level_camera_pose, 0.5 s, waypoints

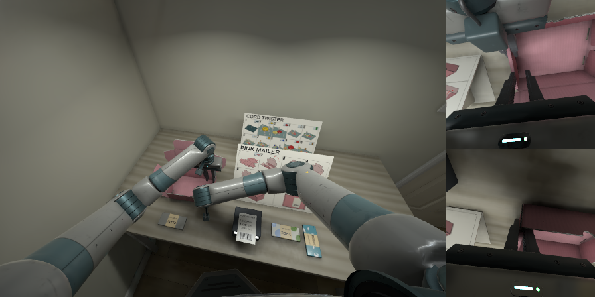R -54 783 409, 7 87 50, -99 0 14, 10. L -64 725 463, 3 100 5, -99 2 16, 25. Base. Camera 808, 0 73 68, 100 0 0
R486696352507587550401500514010 L484681366503600505401502516025 B500500500

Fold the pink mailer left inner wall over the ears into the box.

R487696352507587549401500515009 L473672365501600506401500515026
